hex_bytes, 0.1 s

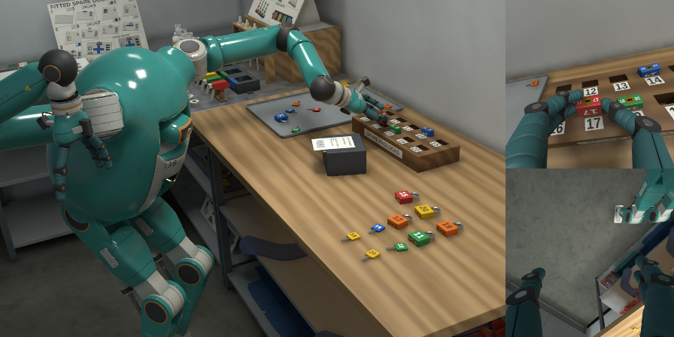R -396 565 1143, 0 100 0, 39 0 92, 126, tips 0 -75 146, 12 74 147, -12 74 147. L 332 726 1771, 77 52 37, 29 23 -93, 28, tips 0 24 145, 12 -17 146, -12 -25 147. Base. Camera 818, -3 45 89, 100 8 0

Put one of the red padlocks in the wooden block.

8008008008008008000008008008008008008008008008007F97FE80C800800800E4D800800800800800800800800800800800800
